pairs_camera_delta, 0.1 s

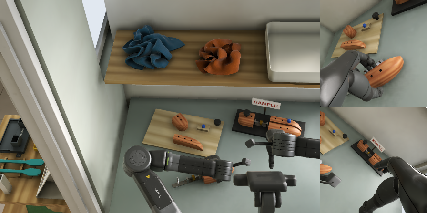R 395 161 1574, 8 64 77, 11 -77 63, 96, tips 15 -12 123, 21 106 124, 4 106 125, -13 107 122, -28 104 102. L 223 272 1768, 9 64 76, 28 72 -64, 46, tips 15 -16 124, 24 -78 126, 6 -77 125, -10 -40 63, -22 -40 56. Base. Camera 1580, -8 -63 -77

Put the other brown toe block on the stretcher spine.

R: position x=+0 y=+0 z=+0 | L: position x=+0 y=-1 z=-1 grip=+1 thumb thumb_x=+0 thumb_y=+0 thumb_z=+0 index index_x=+0 index_y=+0 index_z=+0 middle middle_x=+0 middle_y=+0 middle_z=+0 ring ring_x=+0 ring_y=+0 ring_z=+2 little little_x=+0 little_y=+0 little_z=+2 | base forward=+0 left=+0 turn_left=+0.0
